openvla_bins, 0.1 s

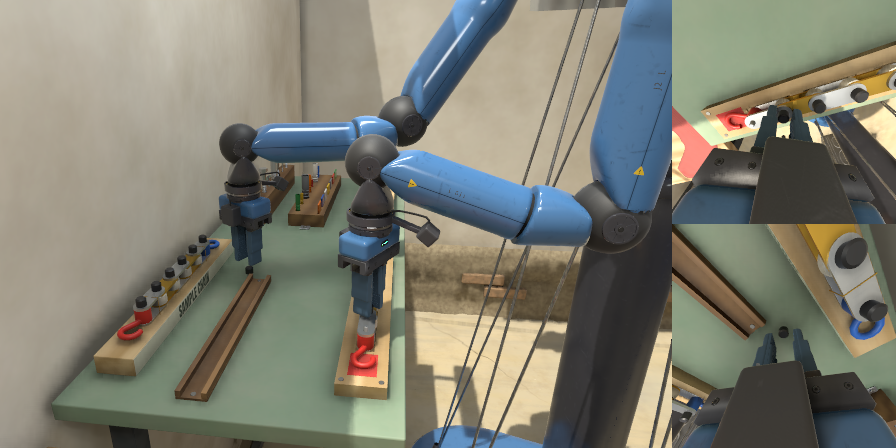R -175 63 981, 0 93 36, -81 -21 55, 27. L 50 122 762, 0 93 36, 60 -29 75, 22. Base. Camera 452, 1 -93 -36

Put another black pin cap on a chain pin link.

128 129 128 128 103 118 73 128 128 128 128 128 128 71 128 128 128
